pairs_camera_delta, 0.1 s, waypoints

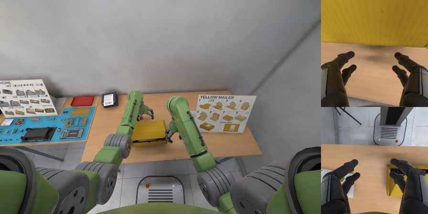R 104 174 689, 12 72 68, -99 15 2, 75, tips 19 -45 146, 18 45 146, -18 46 147, -18 -46 147. L -118 78 926, 13 55 82, -99 15 6, 93, tips 19 54 147, 18 -55 147, -18 -54 147, -18 54 147. Base. Head 0 55. Camera 871, 0 -57 -82

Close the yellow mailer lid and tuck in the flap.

R: position x=-57 y=+27 z=-20 rotation rx=-5.4 ry=-4.4 rz=+5.6 grip=+1 index index_x=+0 index_y=+0 index_z=+0 middle middle_x=+0 middle_y=+0 middle_z=+0 ring ring_x=+0 ring_y=+1 ring_z=+0 | L: position x=+1 y=+11 z=-6 grip=+1 thumb thumb_x=+0 thumb_y=+0 thumb_z=+0 index index_x=+0 index_y=+0 index_z=+0 middle middle_x=+0 middle_y=+0 middle_z=+0 ring ring_x=+0 ring_y=+0 ring_z=+0 | base forward=+0 left=+0 turn_left=+0.0 | head pan=+0.2 tilt=+0.0
